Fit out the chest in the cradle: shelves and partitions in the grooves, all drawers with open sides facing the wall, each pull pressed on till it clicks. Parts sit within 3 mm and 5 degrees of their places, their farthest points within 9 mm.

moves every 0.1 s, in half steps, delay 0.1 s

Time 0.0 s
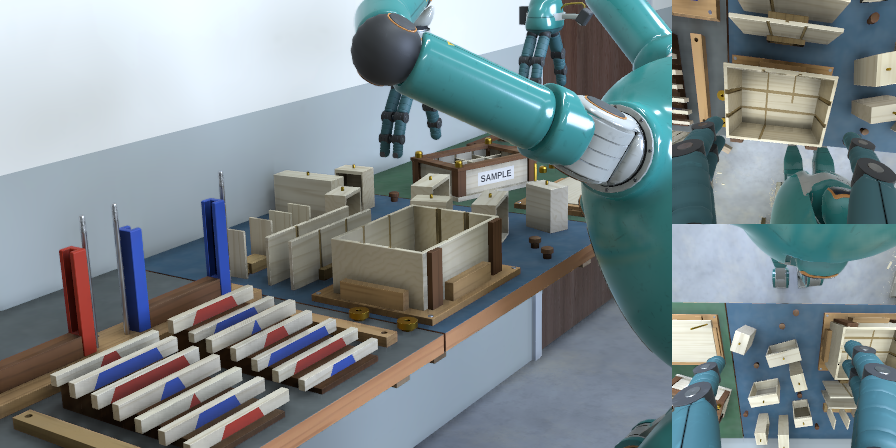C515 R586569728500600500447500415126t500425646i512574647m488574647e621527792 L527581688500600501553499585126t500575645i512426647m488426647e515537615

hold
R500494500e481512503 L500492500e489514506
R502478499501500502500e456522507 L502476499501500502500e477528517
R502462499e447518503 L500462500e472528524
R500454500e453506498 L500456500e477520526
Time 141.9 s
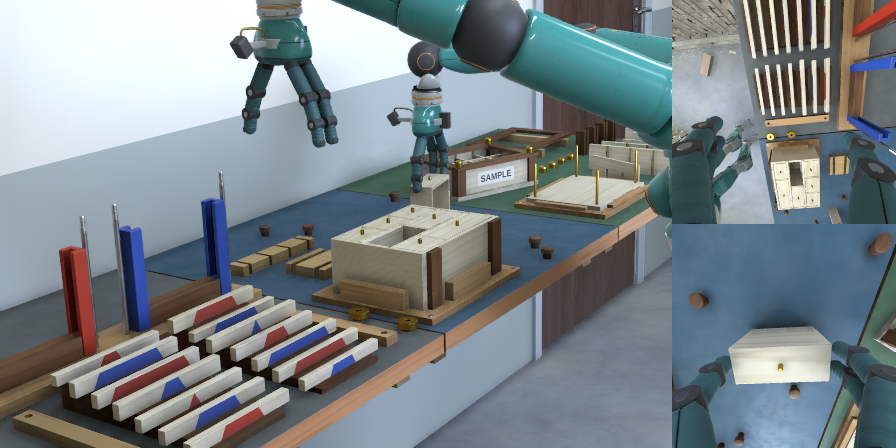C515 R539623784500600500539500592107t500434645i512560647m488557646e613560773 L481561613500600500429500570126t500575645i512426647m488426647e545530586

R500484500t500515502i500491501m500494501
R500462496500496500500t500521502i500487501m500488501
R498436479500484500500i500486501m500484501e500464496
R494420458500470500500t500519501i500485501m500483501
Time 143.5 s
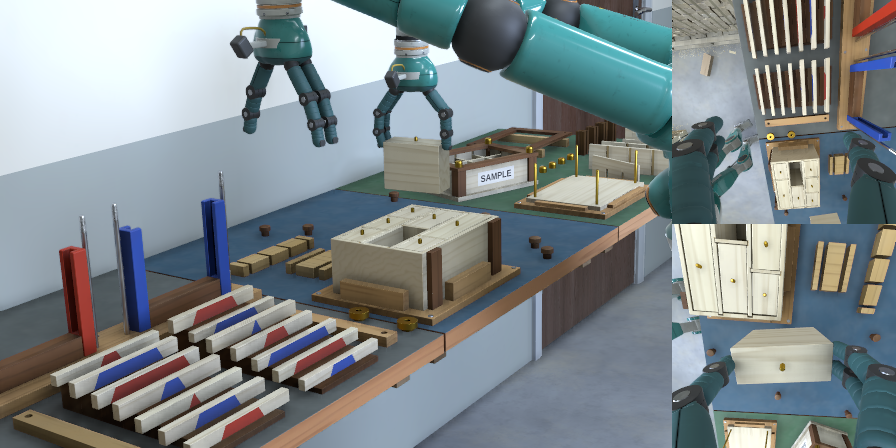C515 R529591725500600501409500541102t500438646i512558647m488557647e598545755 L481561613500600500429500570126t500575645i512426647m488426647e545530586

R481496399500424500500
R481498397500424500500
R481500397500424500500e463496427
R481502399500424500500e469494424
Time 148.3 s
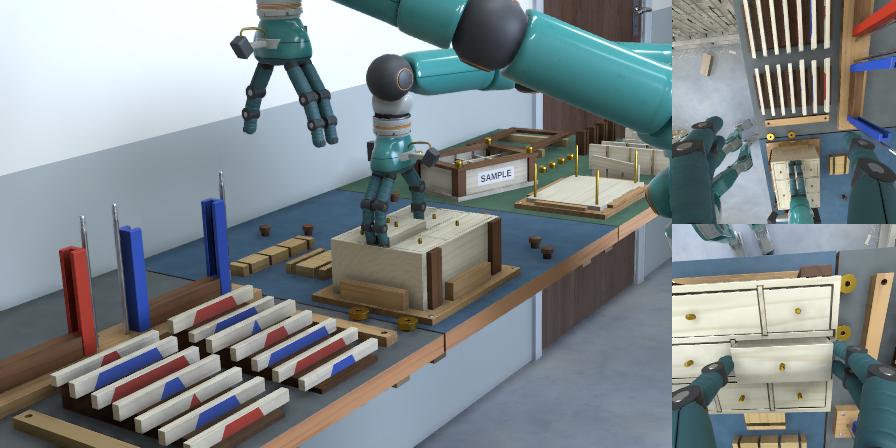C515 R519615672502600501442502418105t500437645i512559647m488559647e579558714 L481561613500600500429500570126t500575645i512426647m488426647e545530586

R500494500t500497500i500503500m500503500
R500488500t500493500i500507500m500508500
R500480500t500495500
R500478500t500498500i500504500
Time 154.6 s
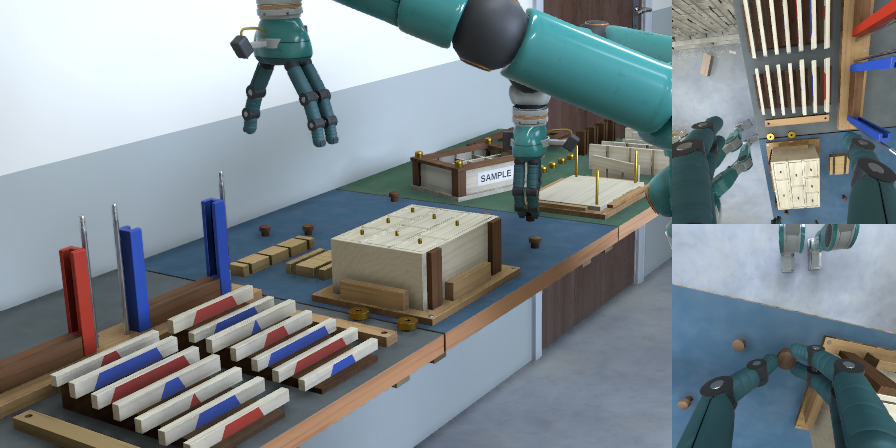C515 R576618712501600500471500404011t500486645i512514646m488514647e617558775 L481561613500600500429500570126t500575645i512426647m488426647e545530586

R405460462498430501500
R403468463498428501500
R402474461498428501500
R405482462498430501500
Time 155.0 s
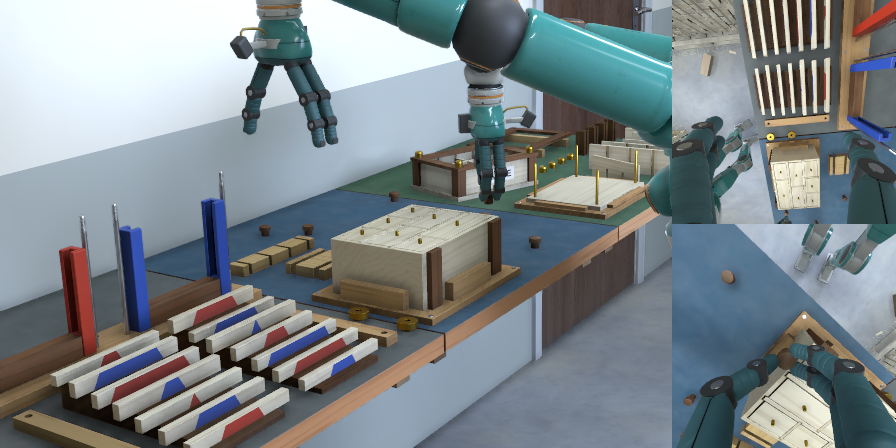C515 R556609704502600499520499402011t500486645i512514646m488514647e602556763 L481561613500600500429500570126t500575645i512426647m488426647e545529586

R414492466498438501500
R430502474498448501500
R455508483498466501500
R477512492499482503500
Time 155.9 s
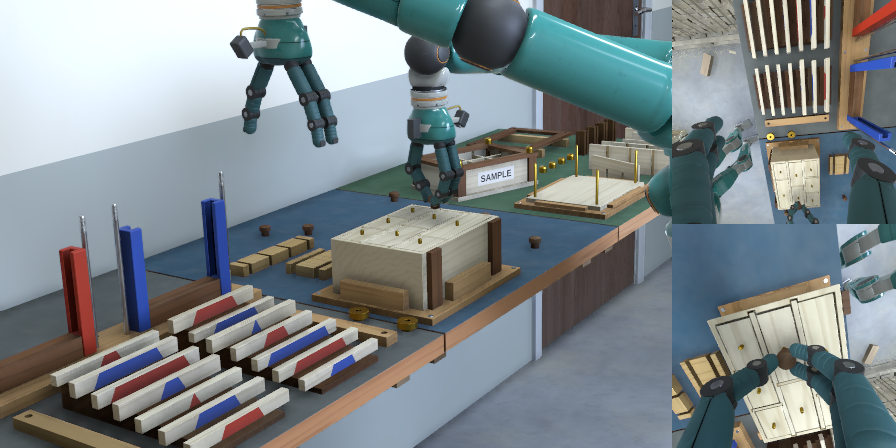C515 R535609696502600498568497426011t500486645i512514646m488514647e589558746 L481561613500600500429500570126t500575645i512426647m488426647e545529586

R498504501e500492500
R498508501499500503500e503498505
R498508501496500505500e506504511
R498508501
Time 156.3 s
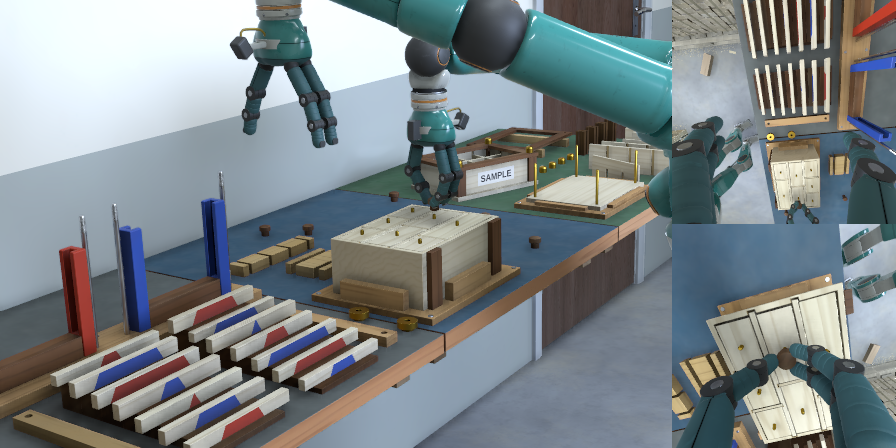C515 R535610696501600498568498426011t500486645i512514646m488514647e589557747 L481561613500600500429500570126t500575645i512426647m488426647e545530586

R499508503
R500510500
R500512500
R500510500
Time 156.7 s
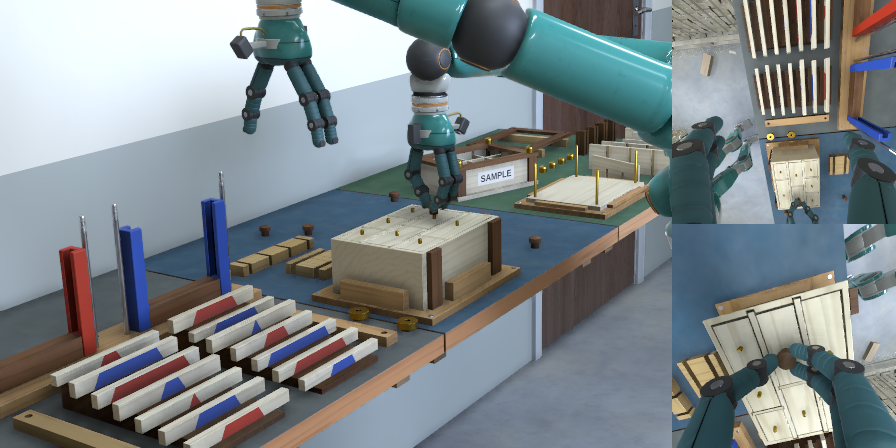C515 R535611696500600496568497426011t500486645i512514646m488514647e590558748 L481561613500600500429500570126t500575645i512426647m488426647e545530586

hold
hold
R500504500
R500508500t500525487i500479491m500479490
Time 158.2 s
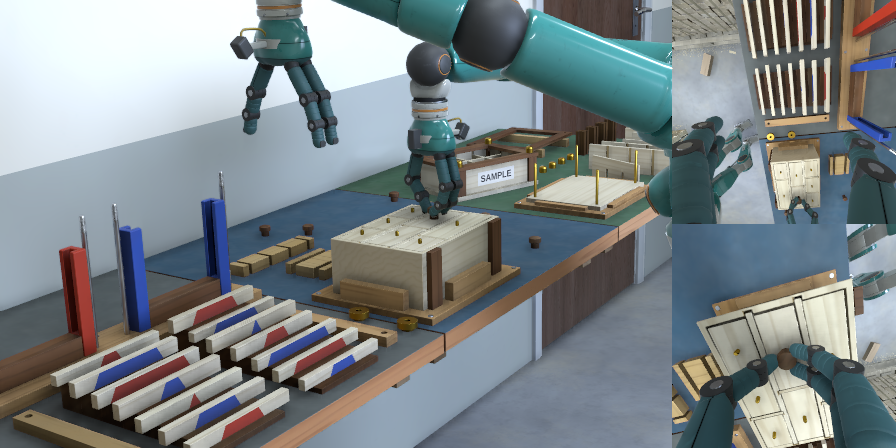C515 R535613696500600496568497426011t500486645i512514647m488514647e590560748 L481561613500600500429500570126t500575645i512426647m488426647e545530586

Rt500498500i500503500m500503500
R498498501t500497500i500504500m500504500
R498484501t500487500i500513500m500513500
R500470500t500486501i500515500m500515500
R506466503i500510500m500510500
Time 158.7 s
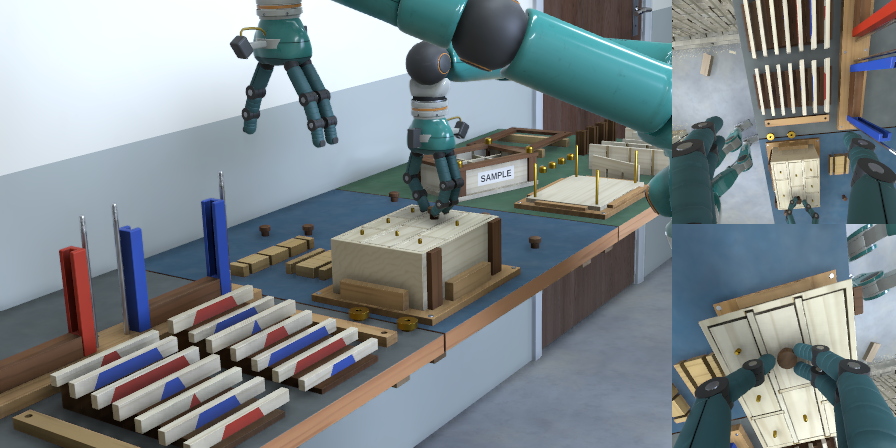C515 R535612696500600496568497426024t500480645i512521647m488520647e590559748 L481561613500600500429500570126t500575645i512426647m488426647e545530586

R514472509503500501500i500504500
R533488523504498500500t500498500
R553504540504498500500
R570518556504500500500
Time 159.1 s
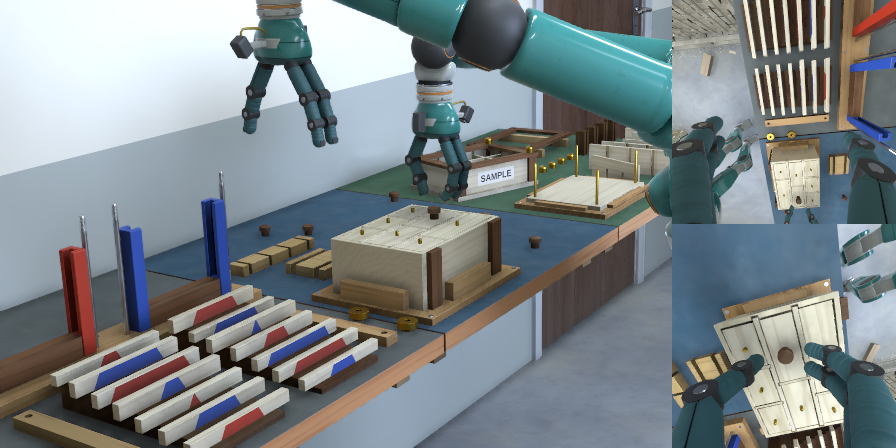C515 R538607698500600498568499427044t500469646i512530647m488530647e592556751 L481561613500600500429499570126t500575645i512426647m488426647e545529586

R580524562e564502574
R583530562
R583534562
R583538562
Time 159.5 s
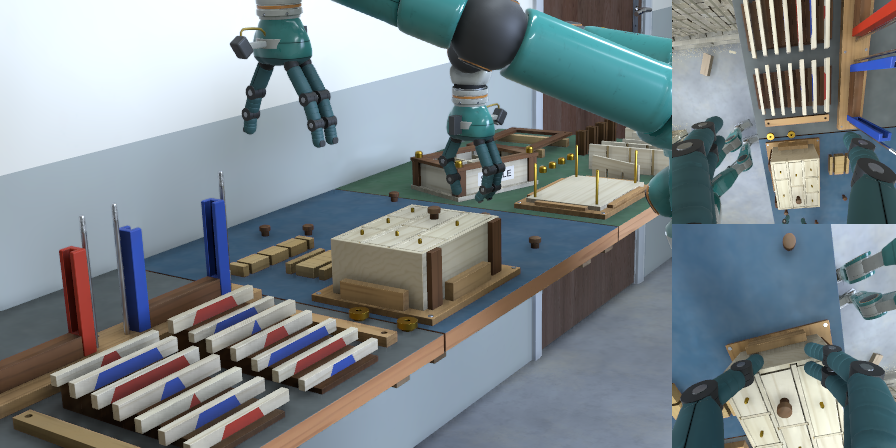C515 R554611711499600500568500427044t500469646i512530647m488530647e605557766 L481561613500600500429499570126t500575645i512426647m488426647e545530586

R581538563
R579542560
R575544555
R562544549
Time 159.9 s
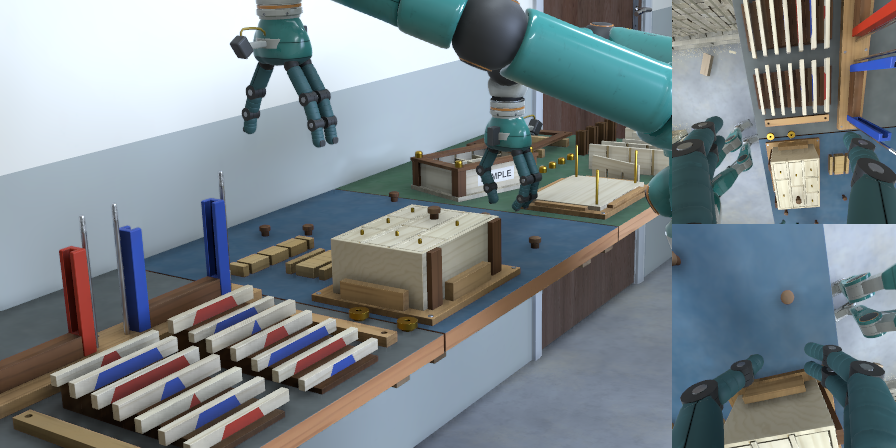C515 R572620724499600500568500427044t500469646i512530647m488530647e623560779 L481561613500600500429499570126t500575645i512426647m488426647e545530586

R547542538e559496521
R531534524
R515524510502498499500
R504512503
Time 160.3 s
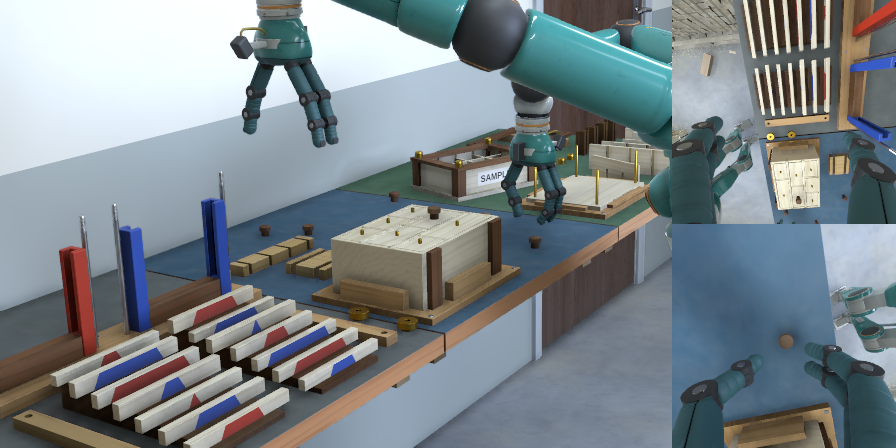C515 R583628732500600500568500427044t500469646i512530647m488530647e636560784 L481561613500600500429500570126t500575645i512426647m488426647e545530586

hold
R500500500
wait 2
R500510500t500505500i500495500m500495500
R501522502
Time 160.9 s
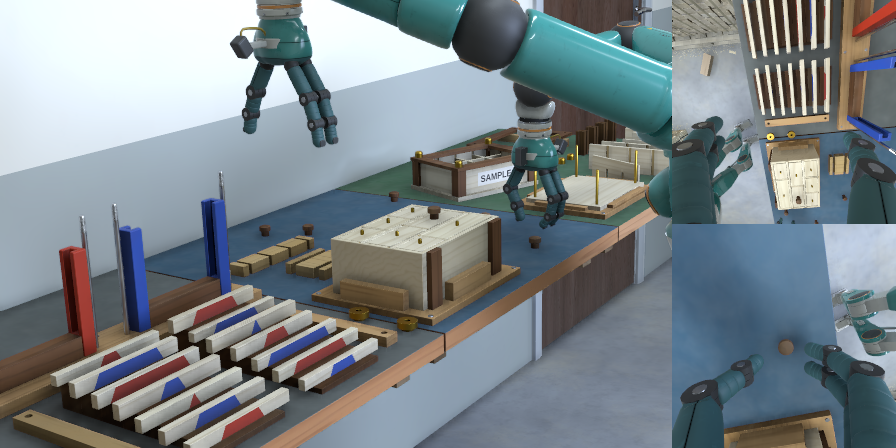C515 R583630733500600500569500428044t500469646i512530647m488530647e637560784 L481561613500600500429499570126t500575645i512426647m488426647e545530586

R501534502t500505500i500495500m500495500
R500538500t500505500i500495500m500495500
R500532500t500505500i500495500m500495500
R500520500t500505500i500495500m500495500
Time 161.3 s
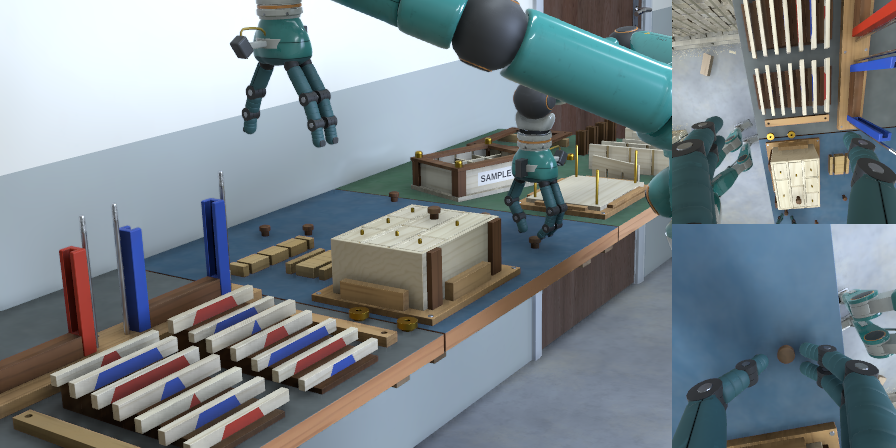C515 R584636733500600500569500428032t500475646i512524647m488524647e636564784 L481561613500600500429500570126t500575645i512426647m488426647e545530586

R500510500t500505500i500495500m500495500
Rt500505500i500495500m500495500
Rt500505500i500495500m500495500
Rt500505500i500495500m500495500
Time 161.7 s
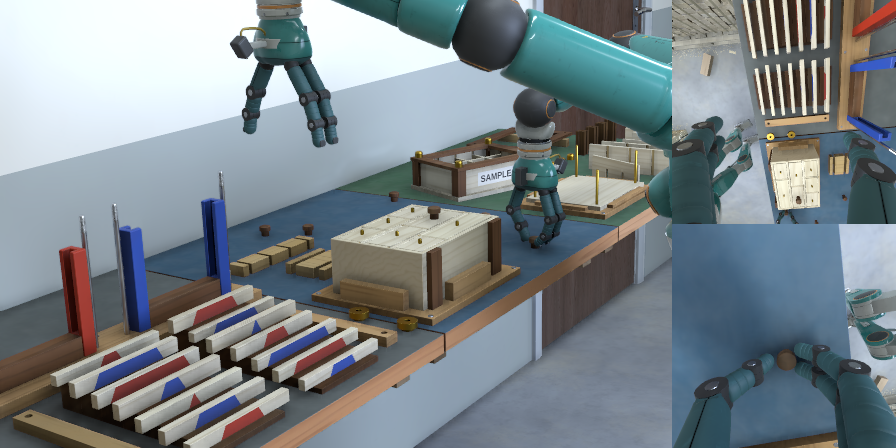C515 R583639733500600500569500428020t500481646i512518647m488518647e636565784 L481561613500600500429500570126t500575645i512426647m488426647e545530586

Rt500505500i500495500m500495500
Rt500500499i500494500m500499500
Rt500507497i500495498m500495498
R500498500t500514494i500491496m500489496
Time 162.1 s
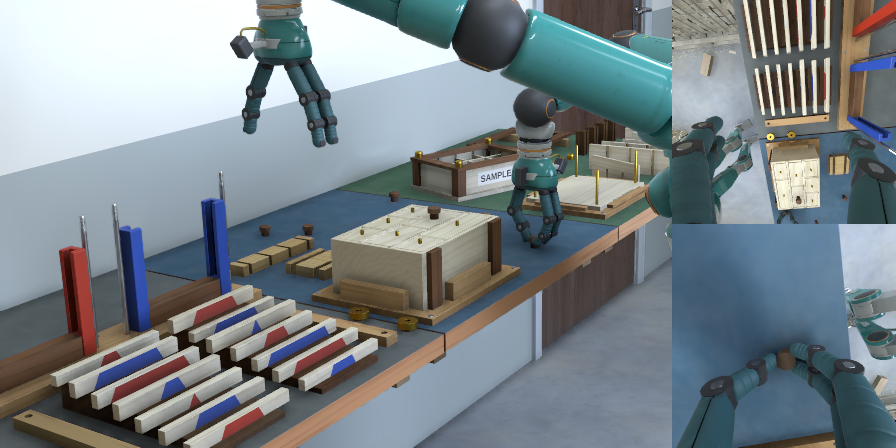C515 R584639733500600500569500428014t500484646i512514647m488515647e636565784 L481561613500600500429499570126t500575645i512426647m488426647e545530586

R500484500t500517493i500490495m500488495
R497466499i500489495
R490438490t500516493i500488495m500487495
R479418477
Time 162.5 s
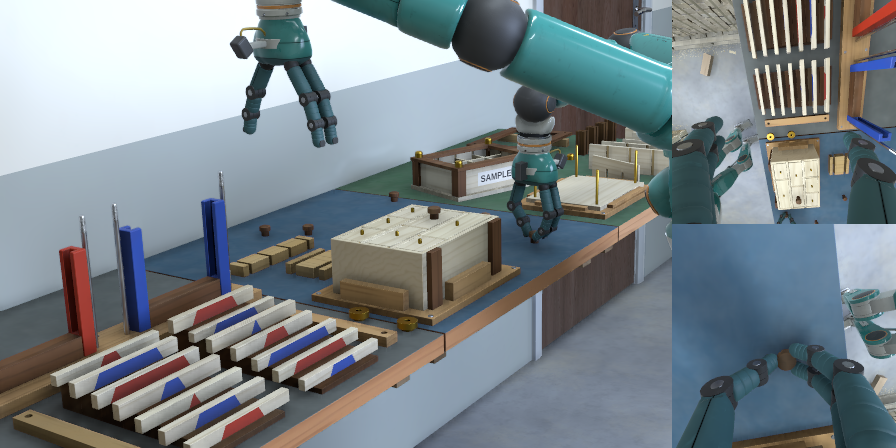C515 R583635733500600500569500428011t500486645i512513646m488514647e636563784 L481561613500600500429500570126t500575645i512426647m488426647e545530586

R462416463
R448426453499500498500t500517492i500487495m500486494
R438438442e419482462
R430448436497500499500t500518492m500485494e414482453
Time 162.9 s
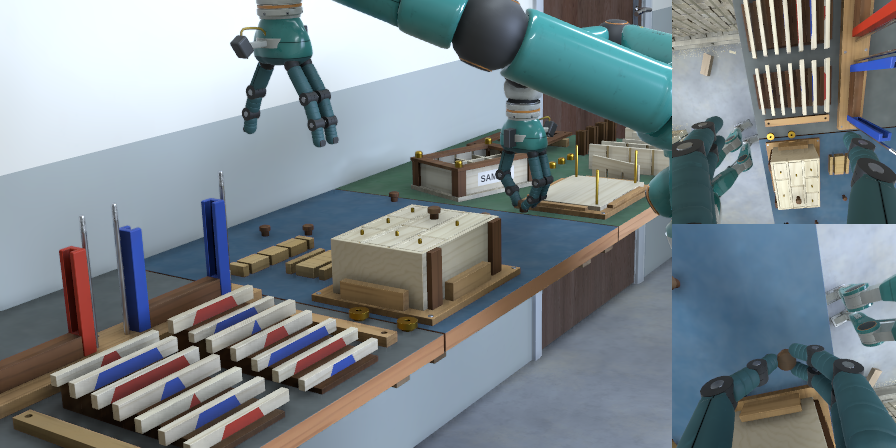C515 R576618726500600500569500427011t500486645i512513646m488514647e627559780 L481561613500600500429500570126t500575645i512426647m488426647e545530586

R426458433
R425468431
R424474429
R423480428500500500500
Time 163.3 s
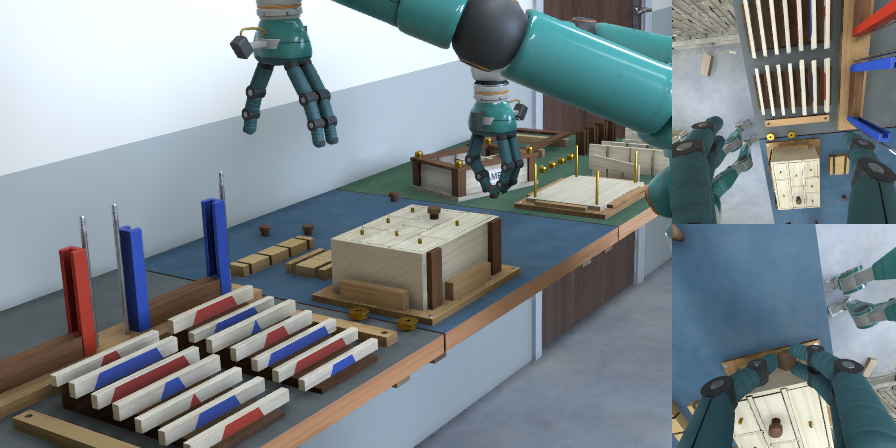C515 R560609712501600499569499427011t500486645i512513646m488514647e608556769 L481561613500600500429500570126t500575645i512426647m488426647e545530586

R420484427
R420488427498500501500e435492417
R420494427e442492413
R421498429498500501500e445496405
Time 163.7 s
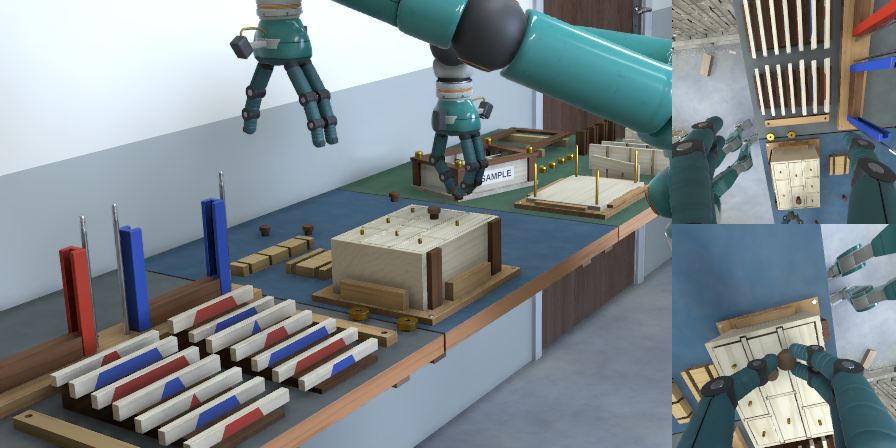C515 R543605696502600499569498427011t500486645i512513646m488514647e592555751 L481561613500600500429500570126t500575645i512426647m488426647e545530586

R421500429e450498397
R424504429e461498396
R433510438498500501500
R447512451
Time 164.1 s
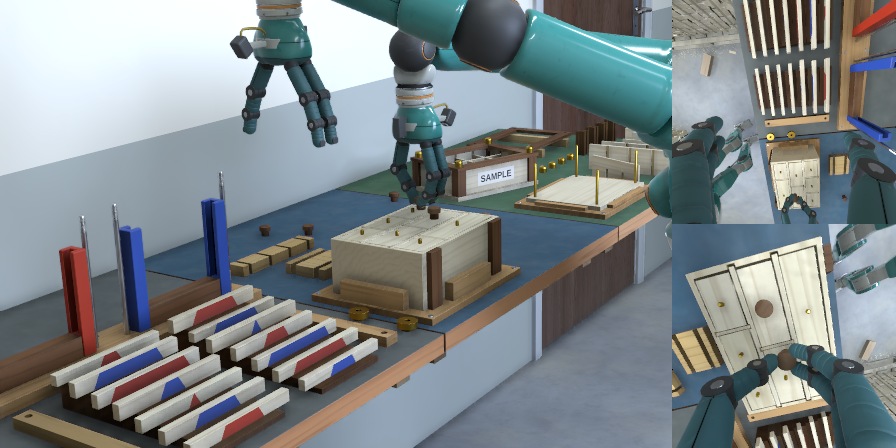C515 R527605680502600498569497427011t500486645i512513646m488514647e582554729 L481561613500600500429500570126t500575645i512426647m488426647e545530586

R465514469
R480512483
R491510496
R497504499
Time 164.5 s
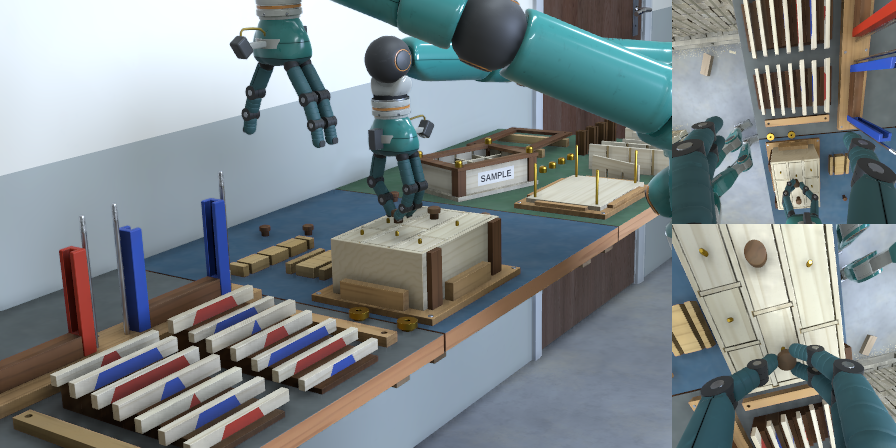C515 R519608673502600498569497427011t500486645i512513646m488514647e579556716 L481561613500600500429500570126t500575645i512426647m488426647e545530586

hold
hold
hold
R501502502
R499506503
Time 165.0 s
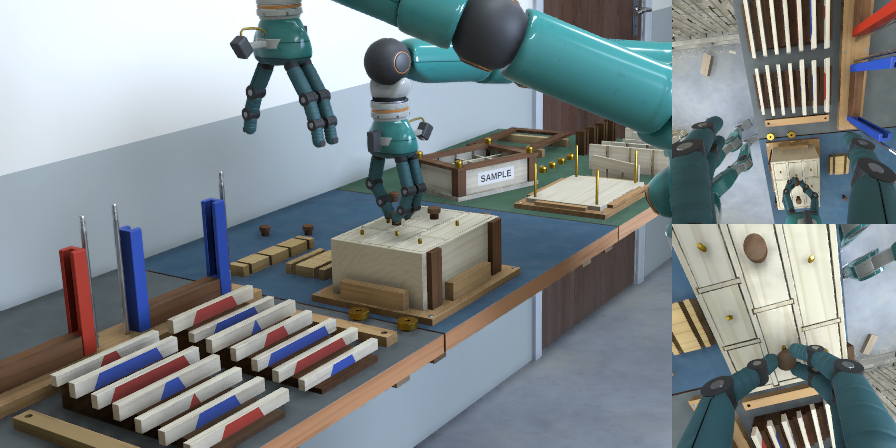C515 R518609673502600498569497427011t500486645i512513646m488514647e579556715 L481561613500600500429500570126t500575645i512426647m488426647e545530586

R500510504
R499510503
R500508500
R500510500
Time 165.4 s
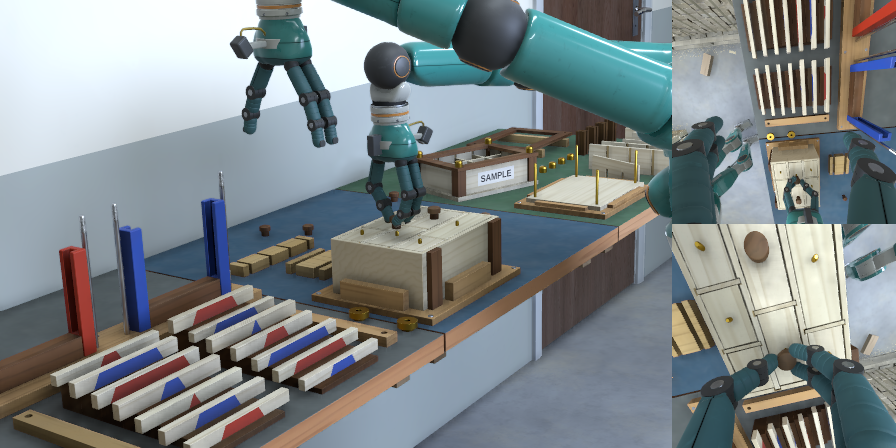C515 R518610673502600498569497427011t500486645i512513646m488514647e579557716 L481561613500600500429500570126t500575645i512426647m488426647e545530586

R500512500
R500510500
hold
hold
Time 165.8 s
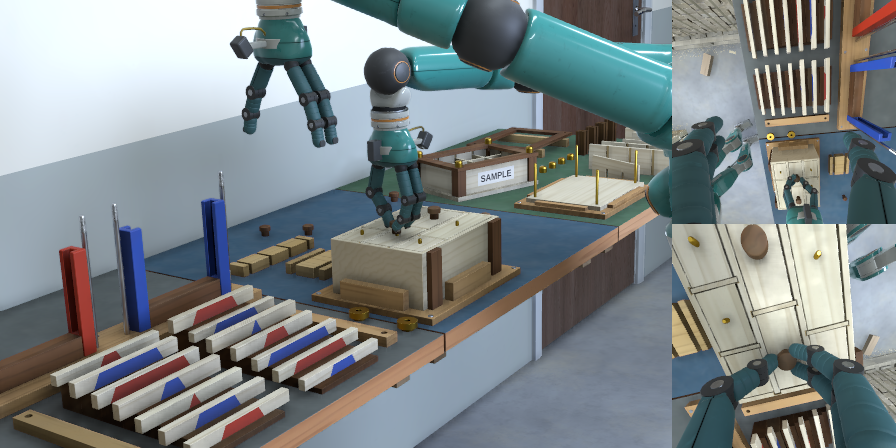C515 R518612673502600498569497427011t500486645i512513646m488514647e579558716 L481561613500600500429500570126t500575645i512426647m488426647e545530586

hold
R500504500t500520490i500484493m500482492
R500508500t500527485i500478489m500476489
R500510500t500528484i500477489m500476488
R500512500t500528484m500475488
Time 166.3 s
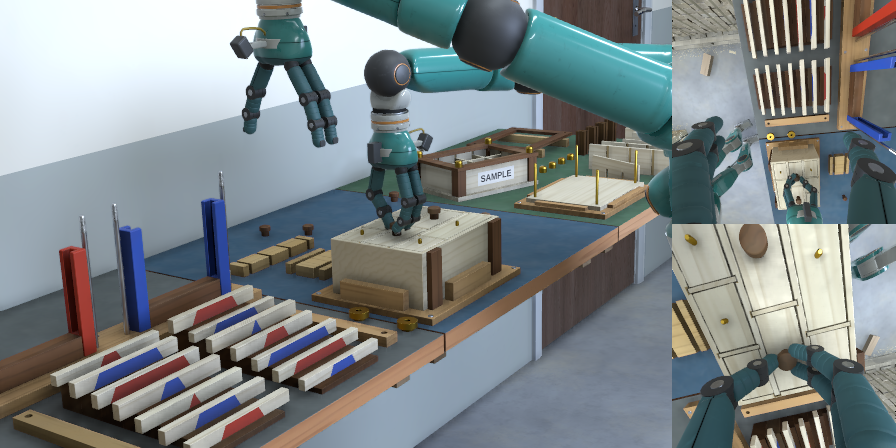C515 R518613673502600498569497427010t500487645i512513646m488514646e579559716 L481561613500600500429499570126t500575645i512426647m488426647e545530586

R500514500
R500516500
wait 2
R500508500t500515493i500488495m500487495
R500502500t500500501i500499500m500499500
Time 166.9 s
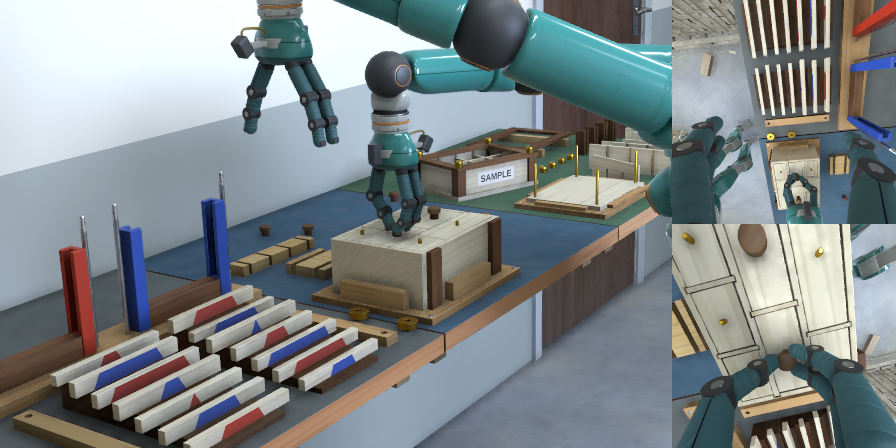C515 R518614673501600498569497427009t500487644i512513646m488514646e579559717 L481561613500600500429499570126t500575645i512426647m488426647e545530586

R500500500t500499500i500501500m500501500
R500500500t500498500i500502500m500502500
Rt500497499i500503500m500503500
R500498500t500492500i500508500m500508500
R500484500t500485500i500517500m500516500
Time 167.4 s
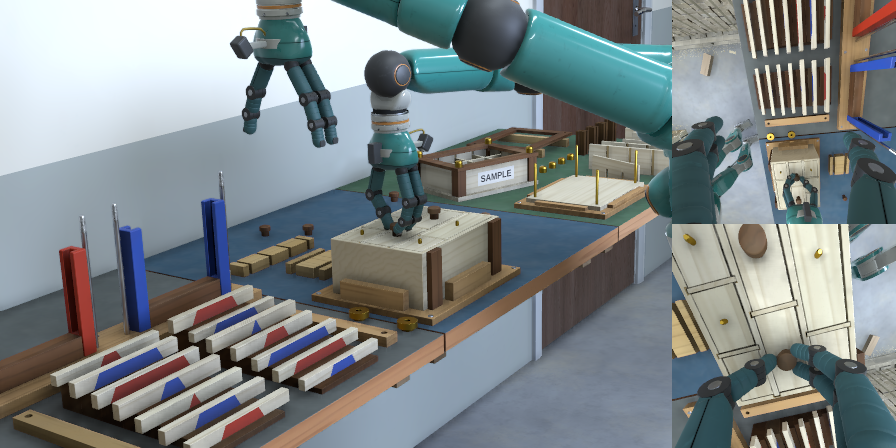C515 R518613673502600498569497427016t500483645i512516646m488517647e579559717 L481561613500600500429500570126t500575645i512426647m488426647e545530586

R500468500t500488501i500513500m500512500
R504464507m500507500
R509470518i500502500
R520482546503500501500t500499500e514482556
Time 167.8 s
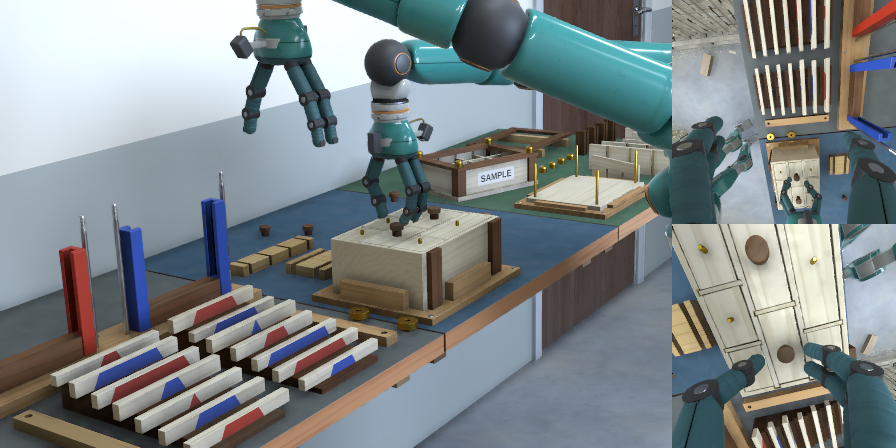C515 R518608674502600498569497427043t500470646i512530646m488530647e579557717 L481561613500600500429499570126t500575645i512426647m488426647e545530586

R532492573504500503500e522488588
R543498593504500503500
R547502602
R548506604
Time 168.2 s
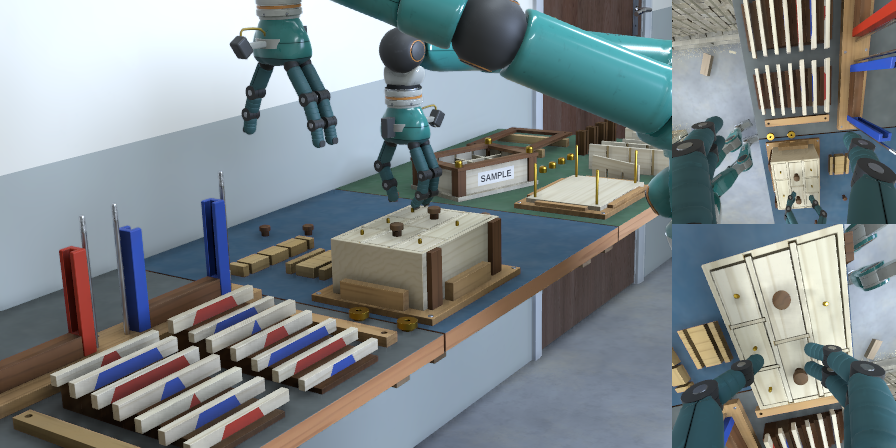C515 R525606687500600500569500427044t500469646i512530646m488530647e583554733 L481561613500600500429499570126t500575645i512426647m488426647e545530586

R547508602
R547510602e558504587
R547510602e564500582
R547512602e567502575
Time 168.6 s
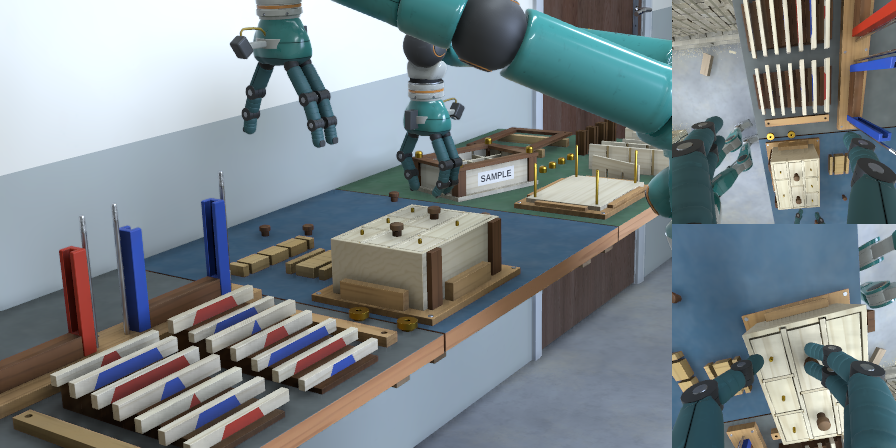C515 R535607710500600500569500427044t500469646i512530646m488530647e595556754 L481561613500600500429499570126t500575645i512426647m488426647e545530586

R547514602e568506568
R547518602e569506561
R547518602e573504556
R546520600e574500549
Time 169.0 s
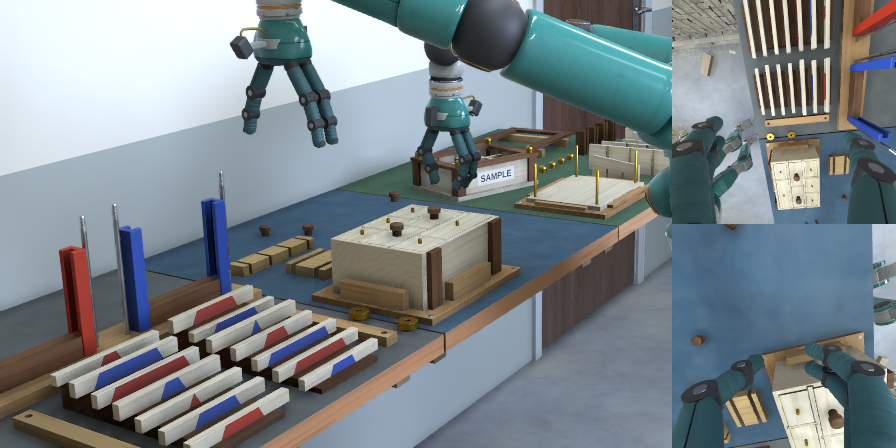C515 R545610732500600500569500427044t500469646i512530646m488530647e609557770 L481561613500600500429500570126t500575645i512426647m488426647e545530586

R546522600
R546524600
R545532598500498500500
R544536596
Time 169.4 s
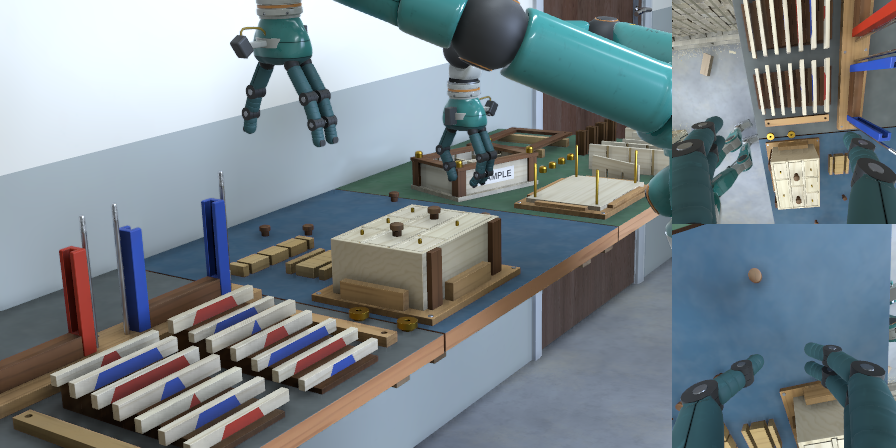C515 R555615753500600500569500428044t500469646i512530646m488530647e625558779 L481561613500600500429499570126t500575645i512426647m488426647e545530586

R542540591
R536546576
R526548557
R513540534
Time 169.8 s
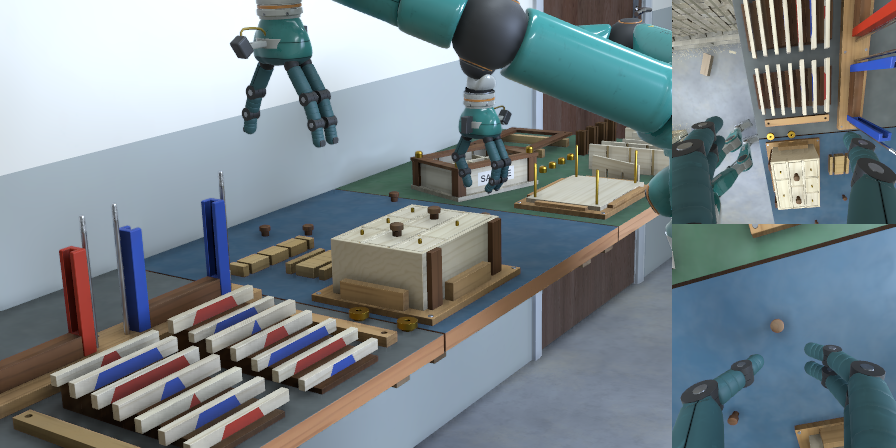C515 R564624772500600500570500428044t500469646i512530646m488530647e638559784 L481561613500600500429499570126t500575645i512426647m488426647e545530586

R505528513
R502514504
hold
hold
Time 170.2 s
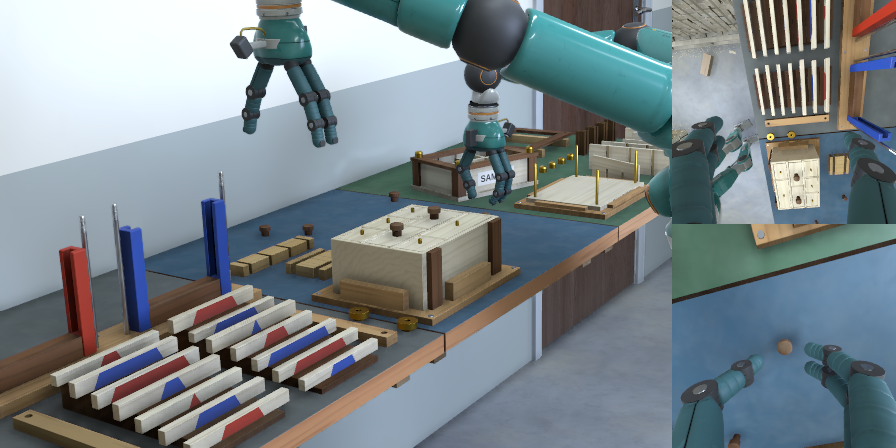C515 R566630777500600500570500428044t500469646i512530646m488530647e640561785 L481561613500600500429499570126t500575645i512426647m488426647e545530586

hold
hold
R498510501t500505500i500495500m500495500e497496499
R498522501
R498534501t500505500i500495500m500495500
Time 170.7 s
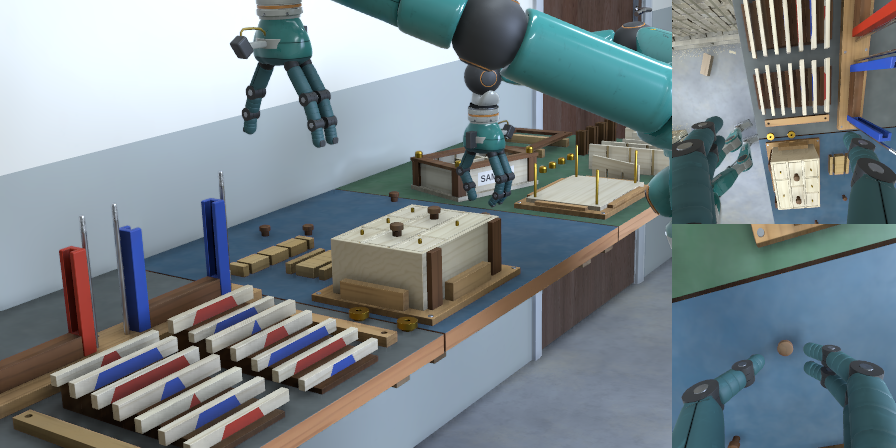C515 R566631777500600500570500428039t500471646i512528646m488528647e639561785 L481561613500600500429500570126t500575645i512426647m488426647e545530586

R498538501t500505500i500495500m500495500
R500532500t500505500i500495500m500495500
R500520500t500505500i500495500m500495500
Rt500505500i500495500m500495500
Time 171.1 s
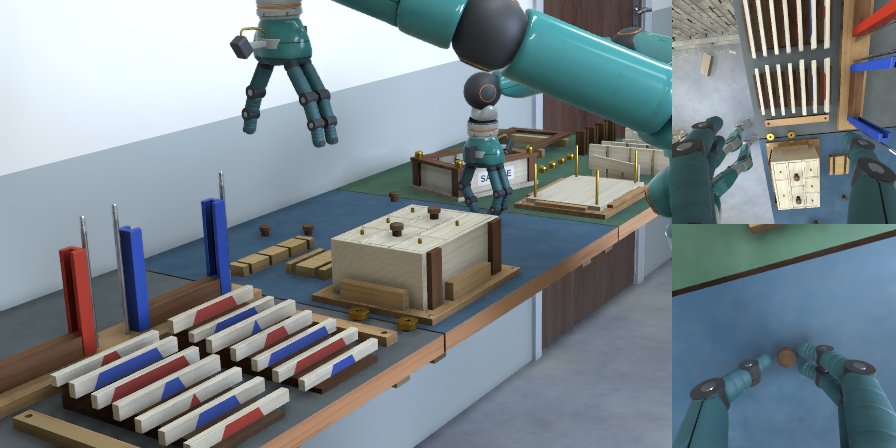C515 R566638777500600500570500428027t500478646i512522646m488522647e638564785 L481561613500600500429500570126t500575645i512426647m488426647e545530586

R502504499t500505500i500495500m500495500
Rt500505500i500495500m500495500
R500500500t500505500i500495500m500495500
Rt500505500i500495500m500494500
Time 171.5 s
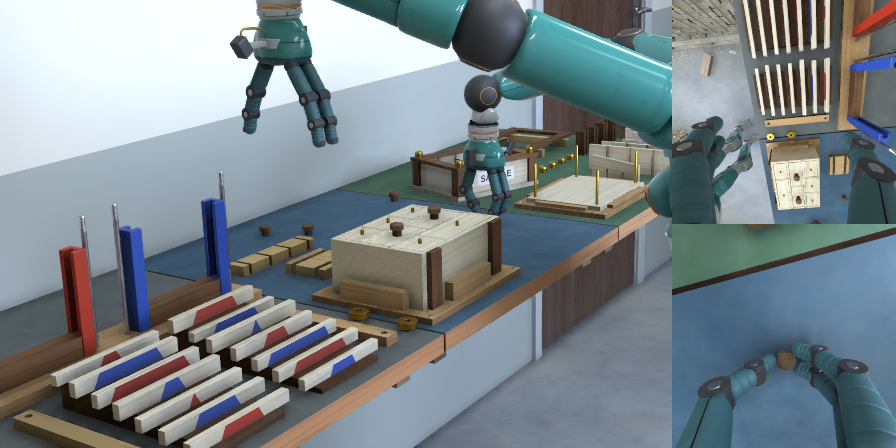C515 R566639777500600500570500428016t500483646i512516647m488517647e638564785 L481561613500600500429499570126t500575645i512426647m488426647e545530586

Rt500501500i500499500m500499500
Rt500507497i500495498m500494498
R500498500t500514493i500490496m500489495
R499486498t500519490i500486494m500485493
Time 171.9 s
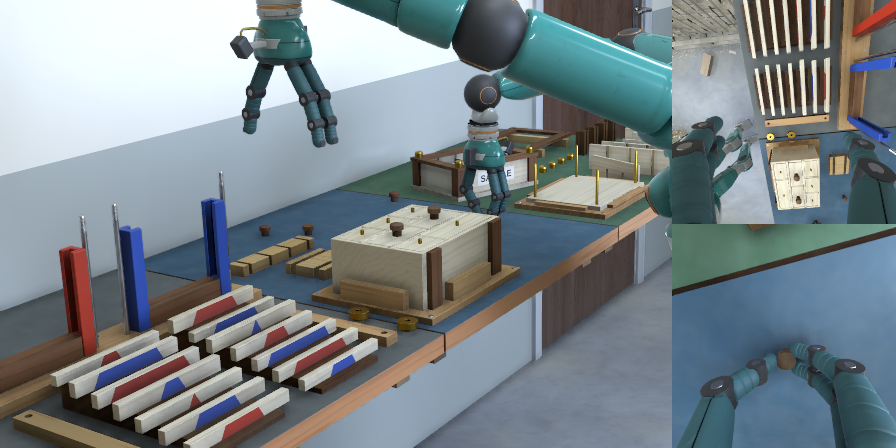C515 R566639777500600500570500428013t500485646i512515647m488515647e638564785 L481561613500600500429500570126t500575645i512426647m488426647e545530586

R499472494t500517492m500486494
R495458473t500517492m500485494
R489450449
R482450423
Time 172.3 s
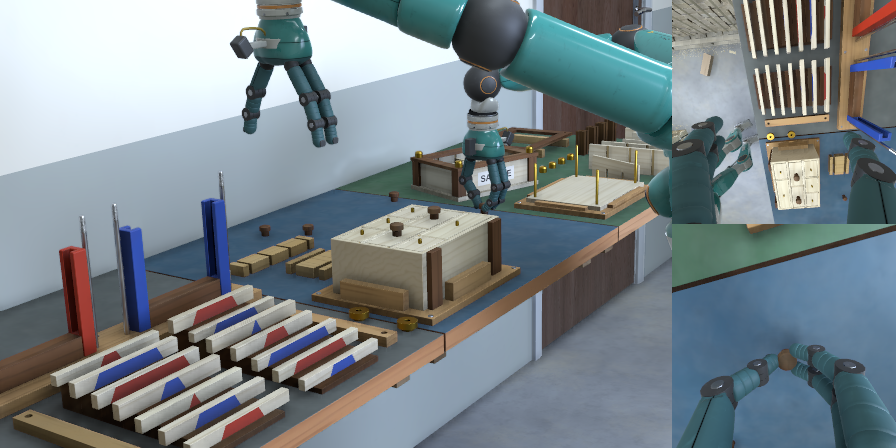C515 R565632773500600500570500428011t500487645i512514646m488515647e638562785 L481561613500600500429500570126t500575645i512426647m488426647e545530586

R477454410
R475460402e449488482
R476462399
R475466398499500498500
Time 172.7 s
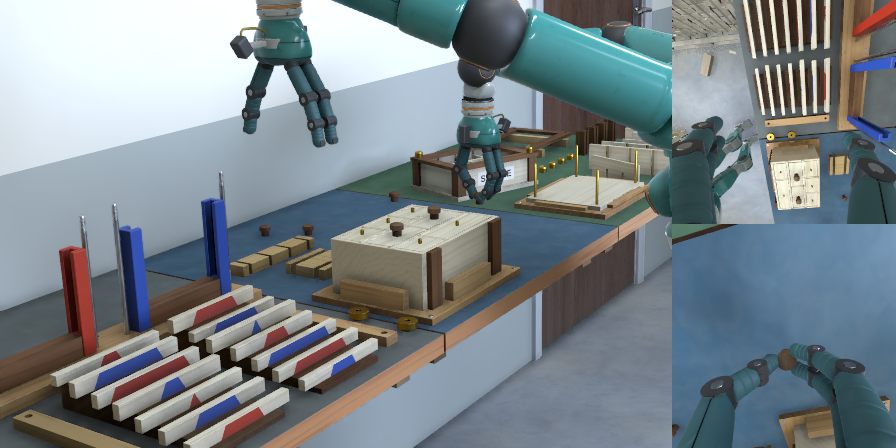C515 R560623754500600500570500428011t500487645i512514646m488515647e631560782 L481561613500600500429500570126t500575645i512426647m488426647e545530586

R476470399
R473470399
R475472398497500499500e433490459
R474474396
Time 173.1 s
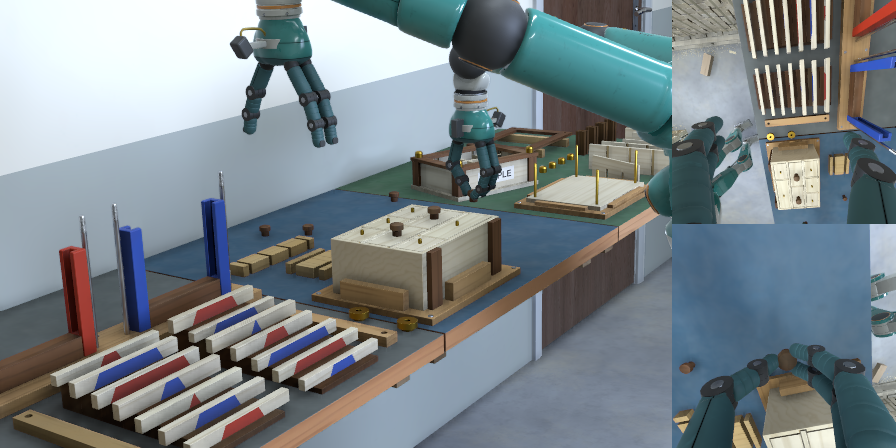C515 R555616732501600500570499428011t500487645i512514646m488515647e618559776 L481561613500600500429500570126t500575645i512426647m488426647e545529586

R474474396
R474476396
R475478398
R474482396497500499500e438488431
